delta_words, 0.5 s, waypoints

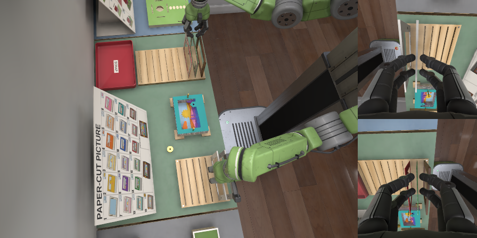R 102 778 685, 0 100 0, 99 0 14, 9, tips 19 -13 147, 18 12 147, -18 12 146, -18 -12 146. L 186 804 91, 0 100 1, -99 0 -14, 8, tips 18 12 147, 18 -12 147, -18 -12 147, -18 12 147. Base. Camera 941, 4 94 34, 100 -5 0

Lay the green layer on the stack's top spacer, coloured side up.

R away 1 tipaway 0 open 1t500500499i500501500m500501500r500500500 L right 0 tipaway 0 close 8t500490497i500512496m500512496r500487496 B500500501
